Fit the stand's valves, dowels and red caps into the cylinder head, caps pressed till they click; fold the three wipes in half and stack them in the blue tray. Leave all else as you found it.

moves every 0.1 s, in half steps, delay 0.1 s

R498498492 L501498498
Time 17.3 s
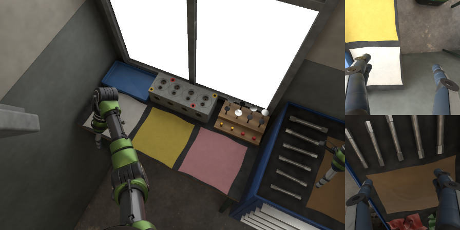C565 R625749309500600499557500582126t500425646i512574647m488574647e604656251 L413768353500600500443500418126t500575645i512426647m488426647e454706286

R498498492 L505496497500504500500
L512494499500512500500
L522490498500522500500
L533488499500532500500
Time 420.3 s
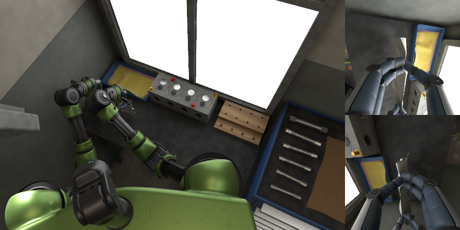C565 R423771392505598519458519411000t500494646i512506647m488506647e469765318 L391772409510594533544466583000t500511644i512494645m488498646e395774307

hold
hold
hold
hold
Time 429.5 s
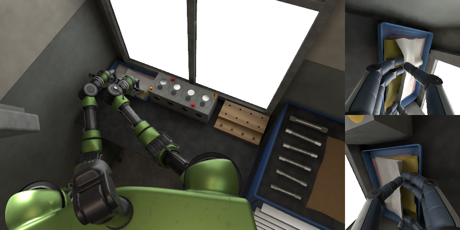C565 R430800429517592535460539417000t500494646i512507647m488506647e471759329 L398799445519584551536446576000t500510644i512494645m488498647e396768317

hold
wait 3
Rt500508497i500494498 L501496498
R501496498t500504498i500497499m500497498 Lt500499500i500499500m500500499
R501494496t500495499i500504500m500504499 L499494496t500503501i500494501m500492500
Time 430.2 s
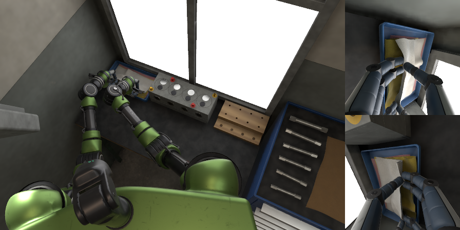C565 R430800428517592535460539417000t500494646i512507647m488506647e471760329 L398799444519584551536446576000t500510644i512494645m488498647e396768317

R501492496t500490499i500508499m500509499 L499494496t500506501i500490501m500487500
R501492496t500489500i500509500m500510500 L498492494t500506501m500487500
Rt500493500m500507500 Lm500492501
R501494496 L501492496m500497500
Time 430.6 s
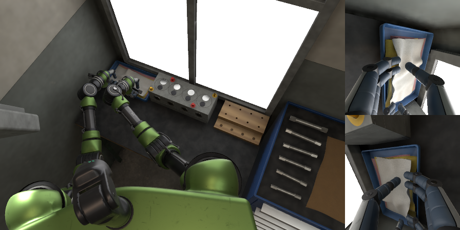C565 R430799428517592535460539417013t500484645i512514646m488514647e471760329 L398798444519584551536446576013t500516645i512486646m488486646e396768317

R501494496i500501500
R501492496 L501492496
R501494496499498498500
L501494496
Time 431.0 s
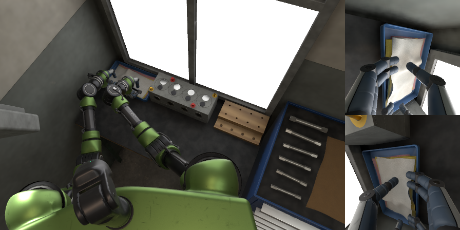C565 R430798428517592535460539417016t500483645i512516647m488516646e471760328 L398797443519584551536446576015t500517645i512484646m488484646e396768316

R501496498
hold
hold
hold
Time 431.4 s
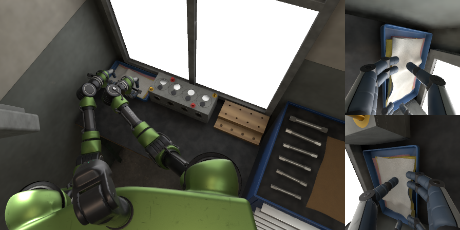C565 R430798427517592535461539417016t500483645i512516647m488516646e471760328 L397797443519584551536446576015t500517645i512484646m488484646e396768316

R503490495t500495500i500505500m500505500 L503490495t500505500i500495500m500495500
R502482491501502502500t500487500i500513500m500513500 L502480491498502501500t500513500i500487500m500487500
R500468485t500479500i500521500m500521500 L501468487t500520500i500479500m500479500
R497458482499502502500t500475500i500526500m500525500 L498458484496500501500t500525500i500475500m500475500
